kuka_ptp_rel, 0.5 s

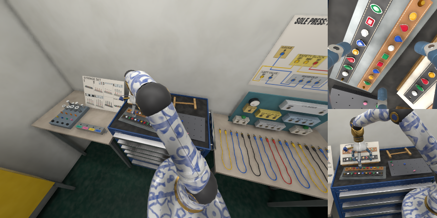R joints -39 35 -22 82 14 66 45, 539 215 1047, 1 0 -100, 86 -50 1, 108, tips 0 -61 147, 54 31 147, -54 31 147. Torso joints 581. Base. Camera 18 137 1604, 66 -11 -74, -17 -99 0

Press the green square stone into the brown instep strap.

PTP_REL {A1 -6.80, A2 -3.80, A3 0.43, A4 -5.94, A5 -2.24, A6 9.22, A7 9.10}
GRIP(110.3)
